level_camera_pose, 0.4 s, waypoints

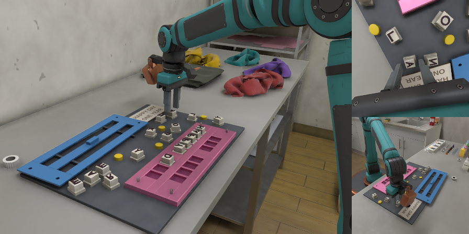R 0 389 980, 0 100 0, -57 0 -82, 39. Camera 437, 1 40 92, 100 -4 0
R500597495500600500443500418039

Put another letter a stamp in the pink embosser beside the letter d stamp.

R500602495
